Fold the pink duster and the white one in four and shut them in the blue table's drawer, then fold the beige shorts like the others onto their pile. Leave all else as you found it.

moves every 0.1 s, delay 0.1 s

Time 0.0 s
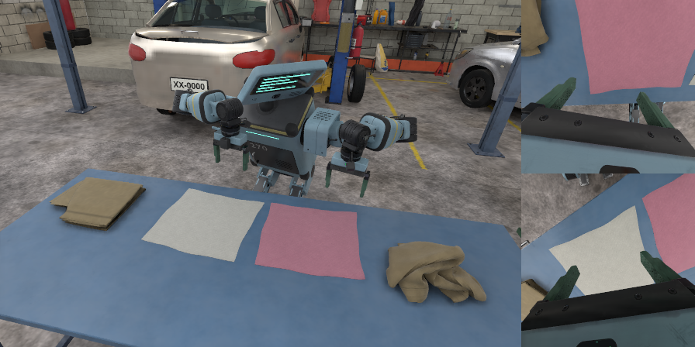C531 R477646511500600500588500453110e426606568 L577653481500600499412500547110e637614527

hold
B500501501
B500505504
B501511508
B502517512
B502522516
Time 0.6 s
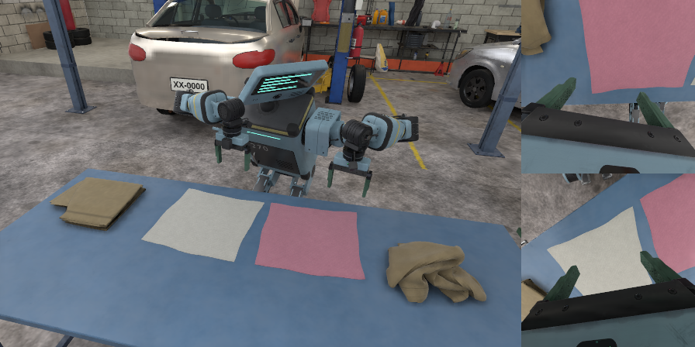C531 R480646510500600499589500454110e429606565 L580653481500600499411500546110e639614527

B502525519
B502529522
B502532525
B502535527
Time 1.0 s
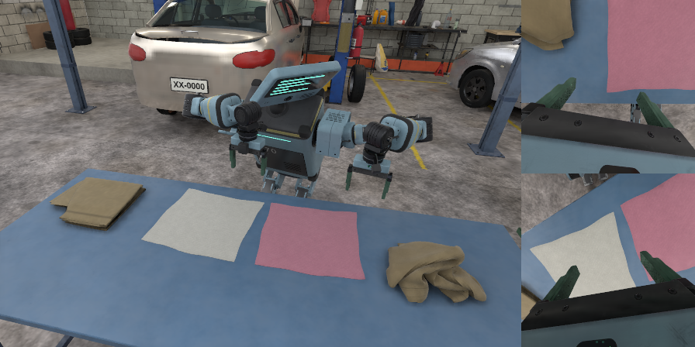C531 R498646500500600499592500460110e445606551 L599653478500600499408500540110e658614529

B502536527
B503536527
B503536528
B502535527
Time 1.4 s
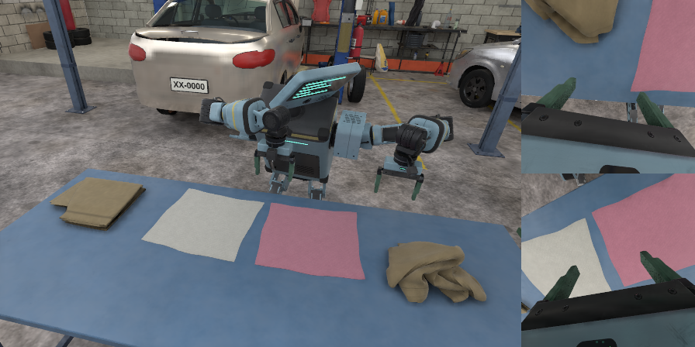C531 R519646491500600500594500467110e460606539 L622653476500600499406500533110e674614531

B502534526
B502531524
B502528521
B502524518
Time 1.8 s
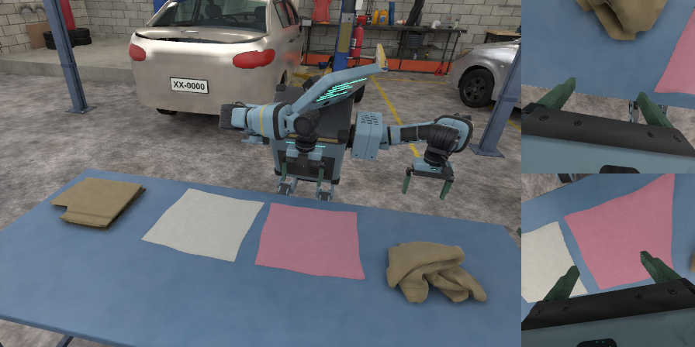C531 R545646482499600500597500475110e484606524 L648653476500600499403500525110e697614536

B502519515
B501514511
B501509507
hold
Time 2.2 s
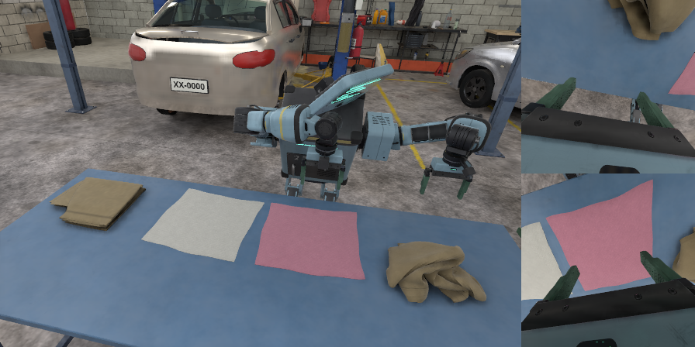C531 R556646479499600500598500479110e492606520 L660653477500600499402500521110e705614538

hold
hold
hold
hold
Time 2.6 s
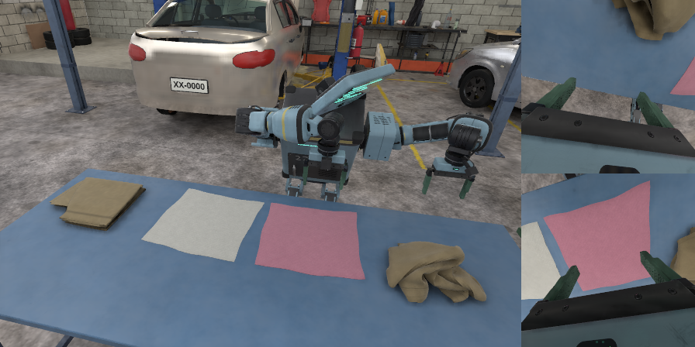C531 R557646479500600499598500479110e493606519 L661653477500600499402500521110e706614538

hold
hold
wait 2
L501500500500500501500
L502501499499499502500
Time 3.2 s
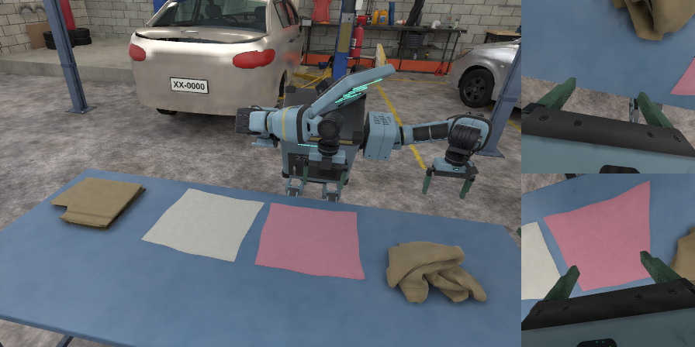C531 R557646479500600499598500479110e493606519 L661653477500600499402500521110e706614538

L503501498499499502500
L504501498499499503500e503504504
L504502497498499504500e504506505
L504502497498499505500e505509505
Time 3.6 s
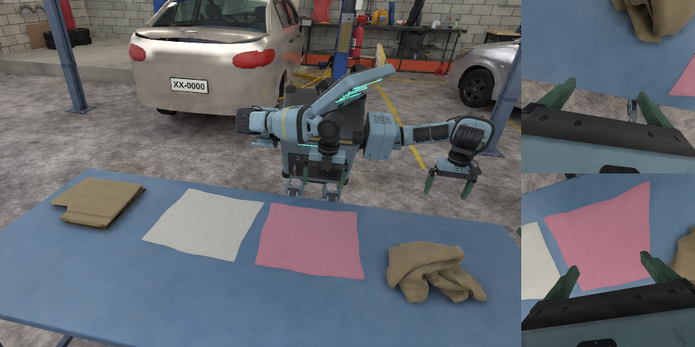C531 R557646479500600499598500479110e493606519 L663653477496600497402496519110e707616539

L505503496498498505500e505511504
L505504495498498506500e506514505
L505505494497499507500e506516505
L503505494497499508500e506518505
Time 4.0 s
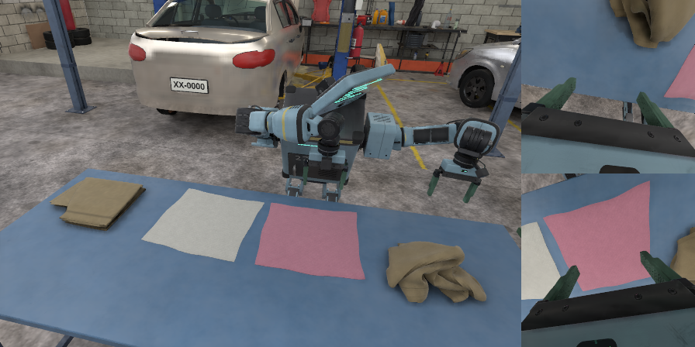C531 R557646479500600499598500479110e493606519 L665655475487599493402489518110e709621542

L502506493497499508500e505519503
L500507491496500509500e504521501
L497507490496500509500e503523499
L495507489496501510500e502526497
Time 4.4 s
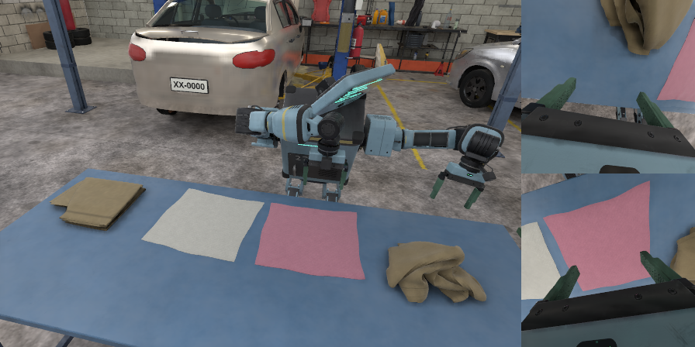C531 R557646479500600499598500479110e493606519 L665658471475596487404477518110e711630543

L492507487496502510500
L488507485495503510500e499526491
L484507485495503510500
L479504483495504510500
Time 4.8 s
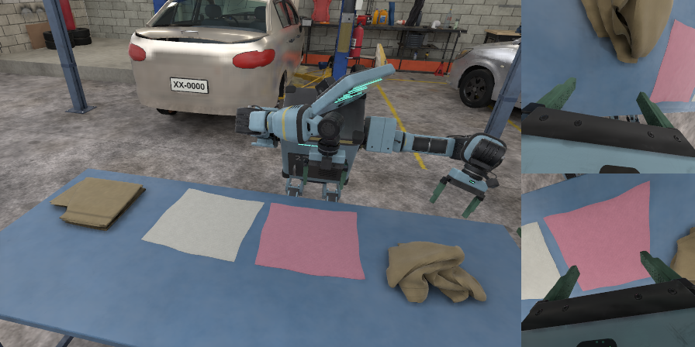C531 R557646479500600499598500479110e493606519 L662661465461590482409465523110e712640541

L475503482495505510500e491522482
L470501482494507510500e489519480
L466499482493508509500e487519479
L464497483493509507500e484514475
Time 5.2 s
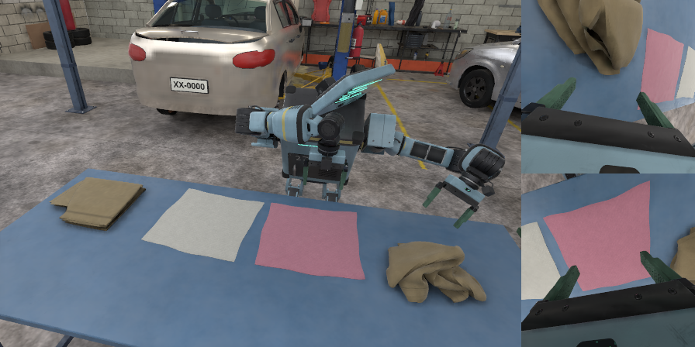C531 R557646479500600499598500479110e493606519 L649661456445581478419455537110e707653531

L461497485494511506500e482512474
L460499489495515504500e480507472
L459502493496518501500e478503471
L460504496497520499500e476500471
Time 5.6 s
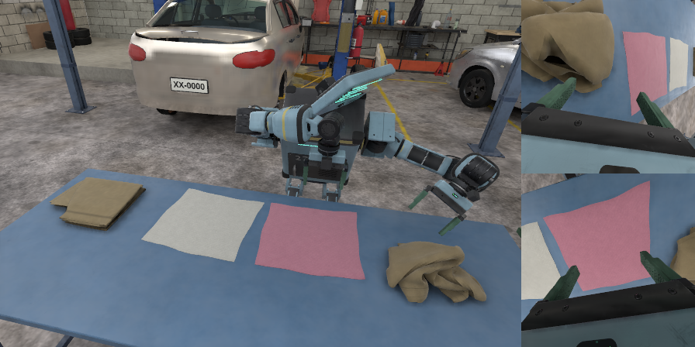C531 R557646479500600499598500479110e493606519 L632661450437576485431455557110e699656518

L462504499496522498500e475494471
L463503500496523496500e475490473
L464502502495523495500e474487474
L466499502494522494500e474483476
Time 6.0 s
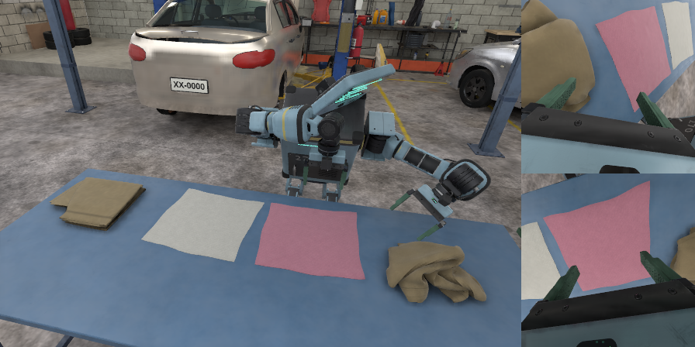C531 R557646479500600499598500479110e493606519 L615662449440580502452462579110e688652505

L469498502494521493500e474479478
L472496501494520492500e473477480
L475495501493519492500e474476483
L478494501493517492500e476473486
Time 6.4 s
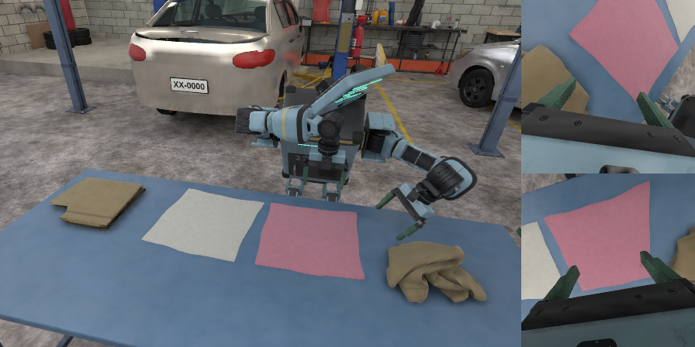C531 R557646479500600499598500479110e493606519 L604661449450586511473472592110e680645498

L482493500493516491500e477471489
L486491499492515491500e478471491
Re500500500 L489490499492514490500e480471494
L492490498493513490500e480473496
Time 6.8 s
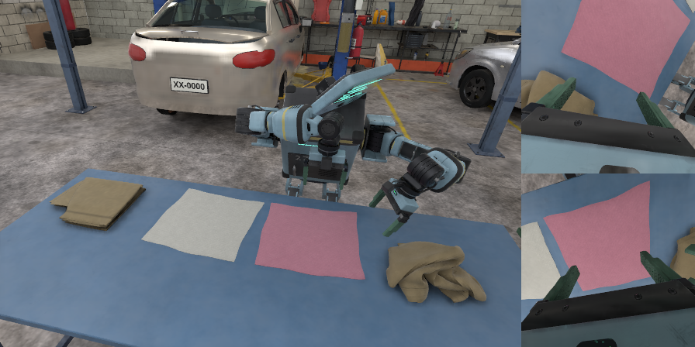C531 R557646479500600500598500479110e493606519 L596658448468594512495486599110e668630491

L494489497494511491500e480472497
L496489497494510491500e483473500
L498488497494509491500e485474502
L500488497495507492500e488478503
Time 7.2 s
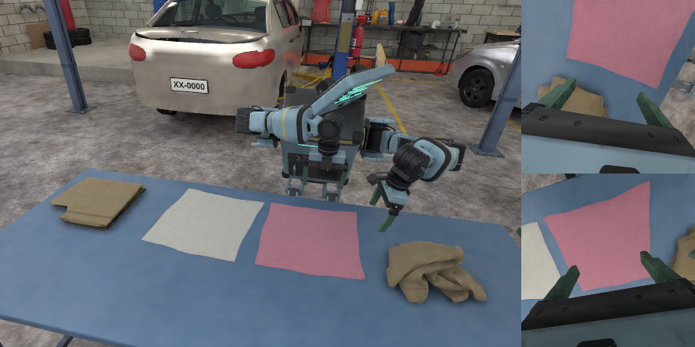C531 R557646479500600499598500479110e493606519 L594653447484598507509494599110e660619491

L501489496495506493500e489480503
L501490497496506493500e488481503
L502490497496504494500e492484504
L502492497497503495500e493486504
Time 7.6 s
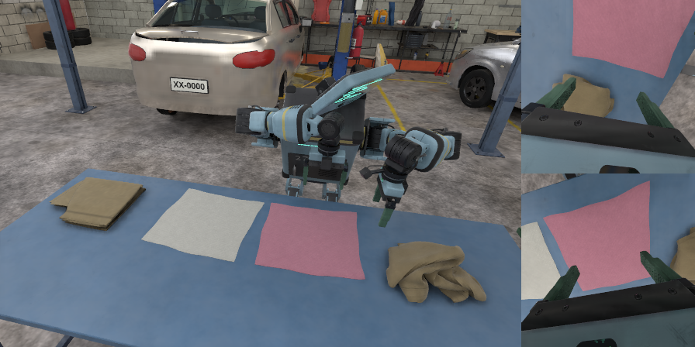C531 R557646479500600499598500479110e493606519 L595648446494600503517498599110e656611492

L502493498498503496500
L501495499498502497500
L501496499498501498500
hold
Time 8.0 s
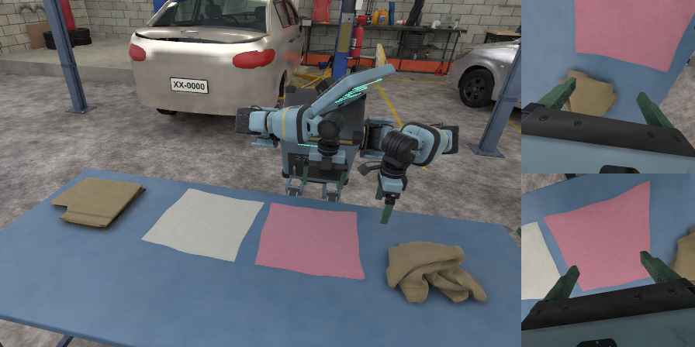C531 R557646479500600499598500479110e493606519 L595646445499600500520500598110e654608493

hold
hold
R497500498500502500500 L499501498
R493500496500504500495 L497502497500500500494
R487500491500507500500 L494504495
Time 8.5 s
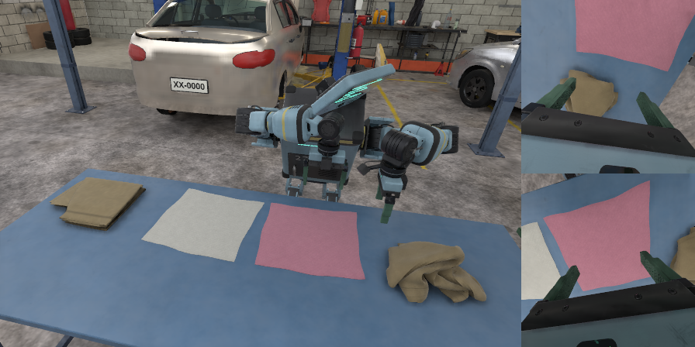C531 R557646478500600499598500478110e492606519 L596646445500600500520500598110e654608493

R482501488500510500495 L492507492500500500491
R476502484500514500500 L489509489
R472503481500517500494 L488511487500500500492e482501496
R471504480500518500500 L487512487e481502496
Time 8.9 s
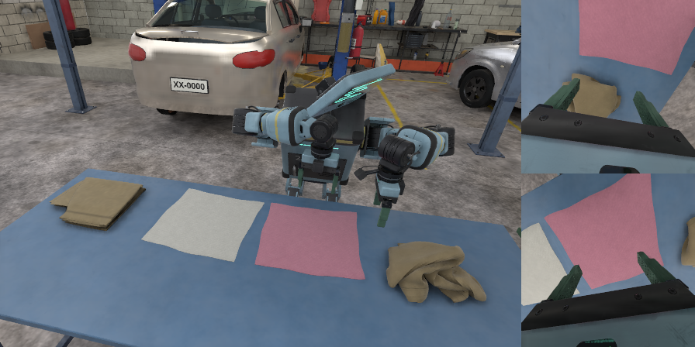C531 R548647472500600500592500461094e489607519 L592649441500600500520500598091e647609490

R471504480500519500494 L487513487500500500493
R472505481500519500500 L488514488
R473507482500518500494 L489514488500500500492
R474508482500519500500 L490514489
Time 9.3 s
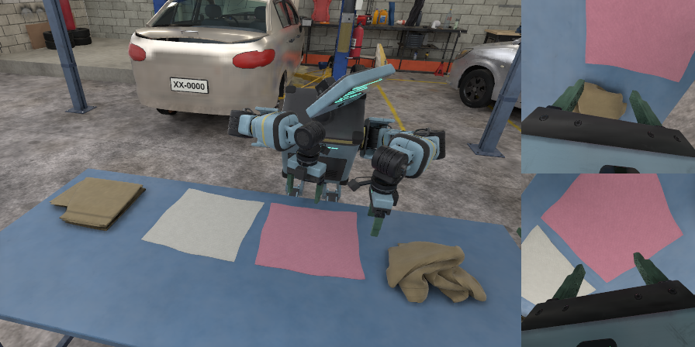C531 R536649463500600500577500437082e486609519 L587654435500600501520500598076e640613488

R476509483500519500494 L490514489499500500493
R477510484499519501500 L491515490
R477511485499518501494 L492516492500500500492
R478512485500518500500 L494516493
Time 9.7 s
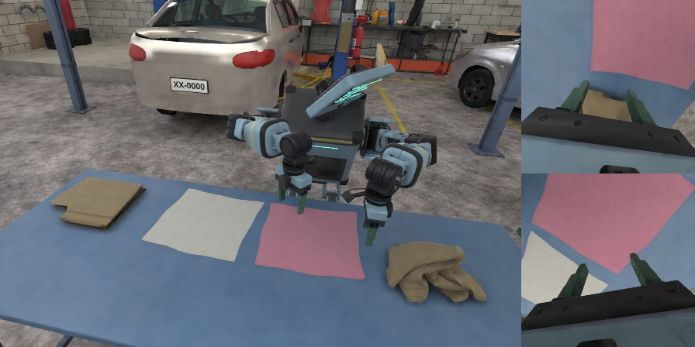C531 R526653455500600500556500417070e485612518 L583661430500600500520500598061e634617486

R479514485500519500494 L494516493500500500493
R481515486500519500500 L495516494
R481515487500519500495 L496517495500500500496
R482516488500519500500 L497517496
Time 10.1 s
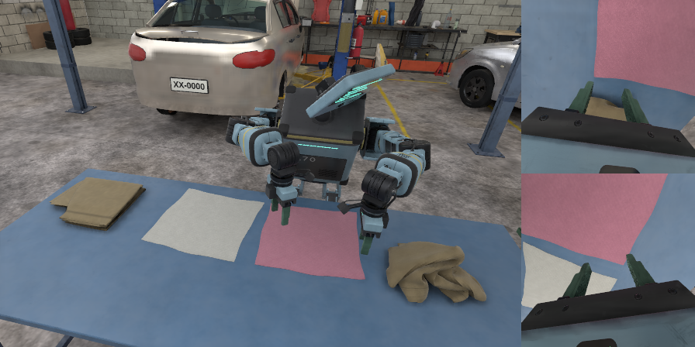C531 R519658449500600500534500406064e485615517 L581667427500600501520499598052e631620485

R483517488499519500494 L498517496500500500497
R484519488499518500500 L498518497e497506499
R484520489500518501493 L498519498500500500497
R485524490500517501500 L499519498
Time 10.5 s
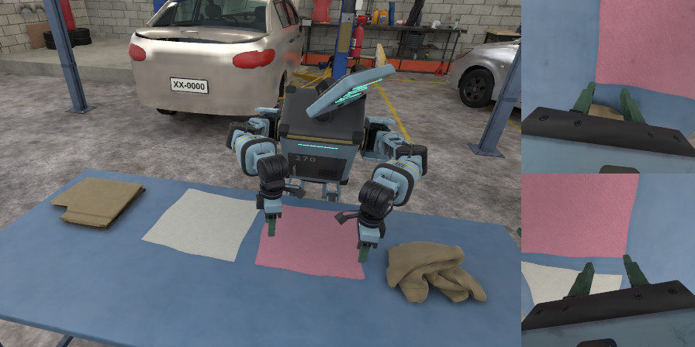C531 R511665443501600500506500400053e486620515 L580675426500600501520499598045e629624484

R488528491500514500496 L499519498
R490533493500511500500 L499517499
R493533495500507500500 L499513500
R495526497500505500500 L500509500
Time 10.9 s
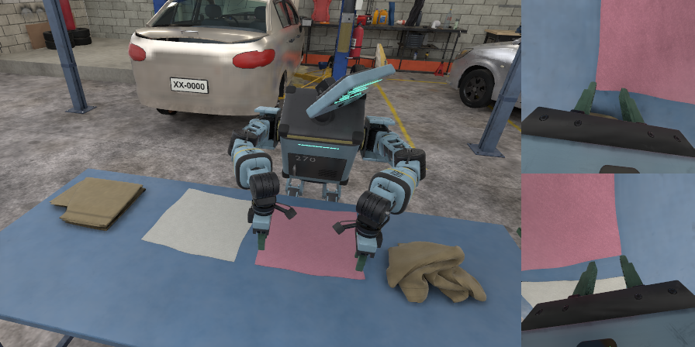C531 R506677439500600500485500401042e487627513 L579683425500600501520499598042e629628484

R497516498e500504501 L500505500499500500497
R499507499499501500500 L500502500
R500502500499500500497 L501501500
hold
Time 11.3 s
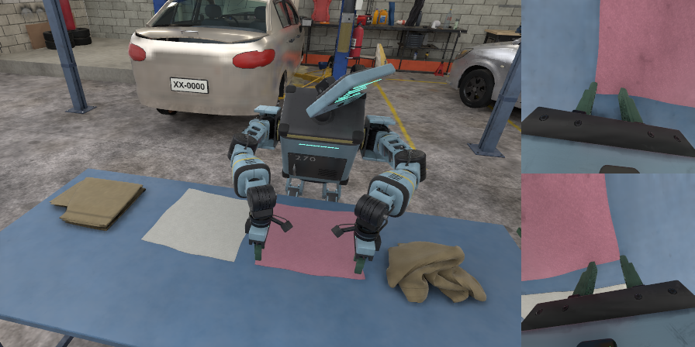C531 R505685438500600500480500402042e487630513 L579685425500600500520500598039e629629484

hold
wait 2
R501501500 L501500500
R501502500 L501502500
R502504502 L503504501
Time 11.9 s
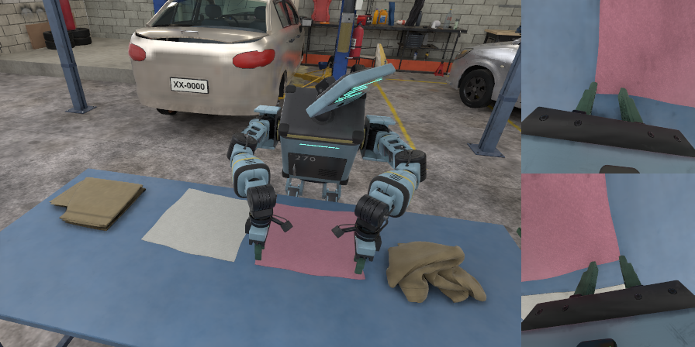C531 R505686438500600500480500402039e486630513 L580686425500600500520500598039e630629483

R502506502 L504506502
R502507502 L504507502
R502508502 L503508502
R501508502 L502508501
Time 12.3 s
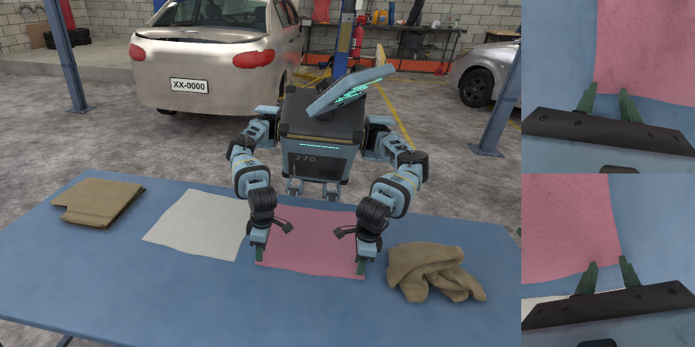C531 R506688439500600500480500402039e485631513 L581688426500600500520500598039e632630483

R501508501 L502508500
R500508500 L501508500
R500507500 L500507500
R500505500 L499505500
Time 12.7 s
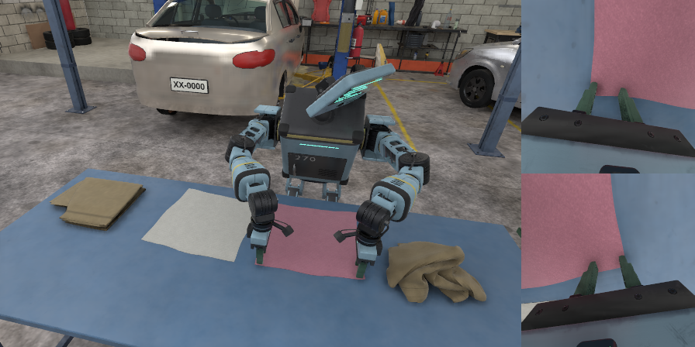C531 R506692439500600500480500402039e484632513 L582692426500600500520500598039e633632483

R500504500 L500505500
hold
hold
R501503502501500500495 L500503502501500500495
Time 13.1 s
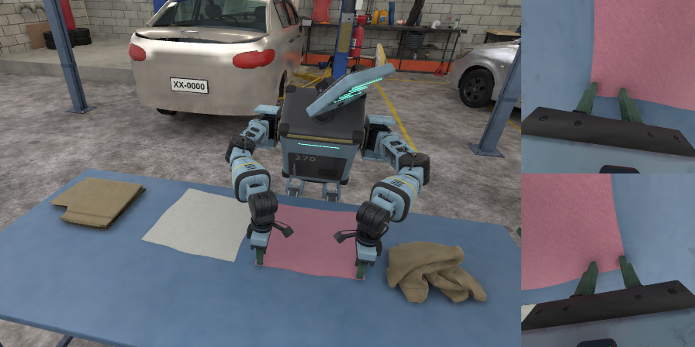C531 R506692439500600499480499402039e485633513 L582692426500600499520501598039e633632483

R501502503501500500490 L501502504501500500490
R501502503500500500490 L501502504501500499490
R500502503500500500497 L501502503501500499497
R500502503 L500502503
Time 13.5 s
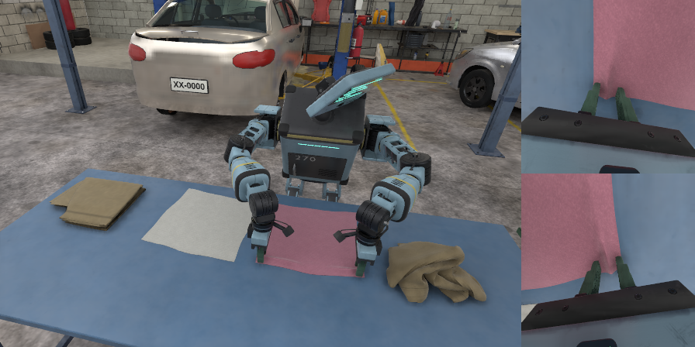C531 R506692440500600500480500402026e483632514 L582692427500600500520500598029e634632483

R501502503500500500495 L501502502500500500490
L501502502500500500490
R500502502501500500495 L501502502501500500490
R500502503 L501502503
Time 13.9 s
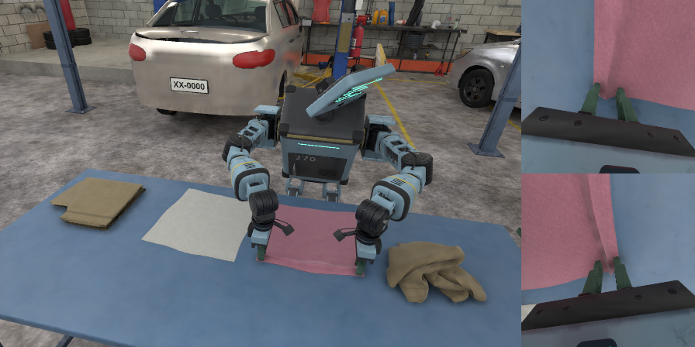C531 R507692441500600500480500402016e482632514 L582692428500600500520500598019e635631483

R500502503500500500496 L501502503500500500491
R501502503 L501502503
R501502503 L501502503
L501502502501500500503
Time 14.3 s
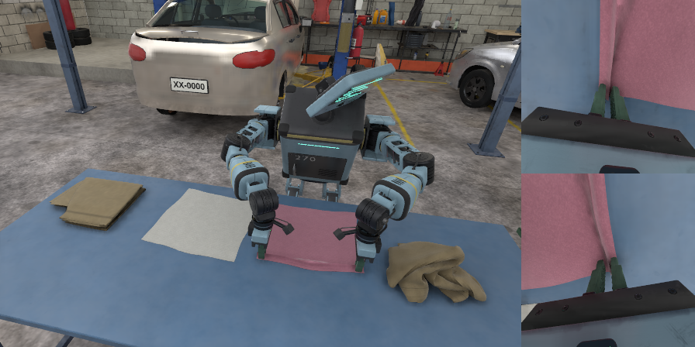C531 R507692443500600499480500402012e480631515 L582692430500600500520500598011e637631483

hold
hold
R500502500501500500494 L500502500500500499493
R500502500501500500494 L500502500500500499493
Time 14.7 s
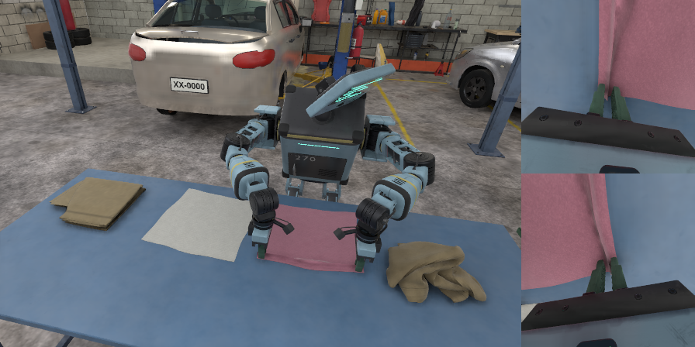C531 R507692443500600500480500402011e480631515 L582692430500600500520500598013e637631483

R500502500500500500500
L500502500500500500495
hold
hold
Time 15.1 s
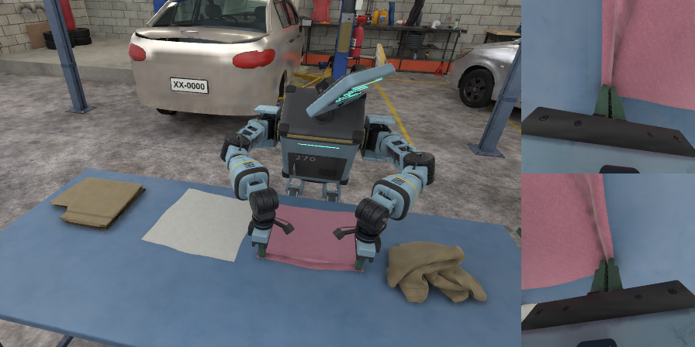C531 R507692443500600500480500402003e480631515 L582692430500600500520500598003e637631483

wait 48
R500500501 L500500500e498495500
R500498501 L501498501e501494501
R500493502500500500495 L501493502
R501487504 L501487504
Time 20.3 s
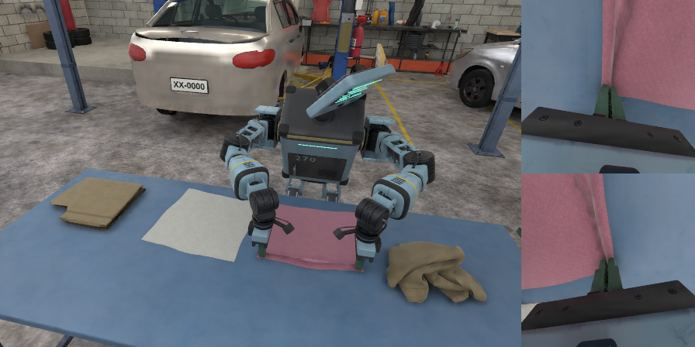C531 R507691443500600500480500402003e479630515 L582691430500600500520500598003e637629484

R502484506499500500500 L502483506499500500500
R502481508 L502481507
R502480509499500500500 L502481509499500501500
R503481510499500500500 L502481511
